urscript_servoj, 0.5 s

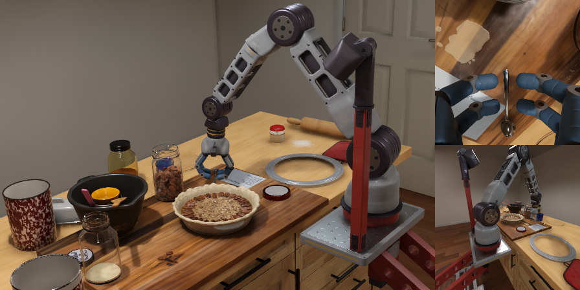R joints -11 31 111 5 33 -33, 783 119 50, 7 7 -100, 76 64 10, 20, tips 18 -18 130, 18 18 130, -18 19 130, -18 -18 130. Torso joints 453. Base. Camera -502 1414 890, 65 -67 -37, -73 -68 -5
servoj([-0.2002, 0.5434, 1.9444, 0.0934, 0.5724, -0.5737])
rq_move(215)
set_thumb([0.018, -0.018, 0.130])
set_index([0.018, 0.018, 0.130])
set_middle([-0.018, 0.019, 0.130])
set_ring([-0.018, -0.018, 0.130])
set_torso([0.453])
set_base([0.000, 0.000, 0.0000])

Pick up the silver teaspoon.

servoj([-0.1863, 0.5746, 1.9980, 0.2033, 0.4371, -0.7129])
rq_move(218)
set_thumb([0.018, -0.017, 0.131])
set_index([0.018, 0.017, 0.131])
set_middle([-0.018, 0.017, 0.131])
set_ring([-0.018, -0.017, 0.131])
set_base([0.000, 0.000, 0.0001])
